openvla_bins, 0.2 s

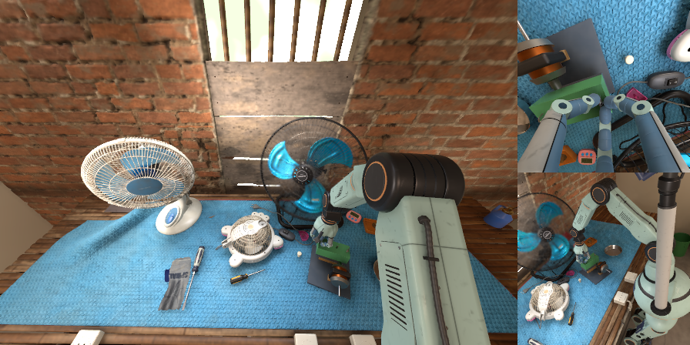R 279 307 777, 1 80 60, -34 -56 75, 7, tips 0 -15 147, 8 4 144, -8 7 144. Base. Camera 1569, 0 -80 -60

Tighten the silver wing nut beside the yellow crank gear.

128 128 129 128 170 161 14 128 127 129 128 128 128 128 128 128 128 128 128
